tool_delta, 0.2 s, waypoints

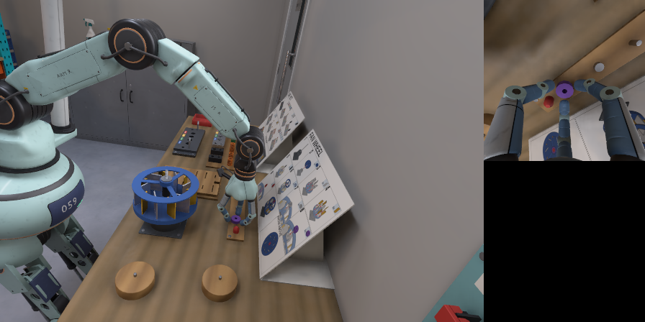R 61 539 639, -1 100 0, 95 1 32, 36, tips 0 -26 147, 23 13 147, -22 13 147. Base. Camera 569, 7 47 88, 99 -14 0

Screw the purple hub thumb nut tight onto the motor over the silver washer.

R500500506500500500491t500505500i495497500m505497500
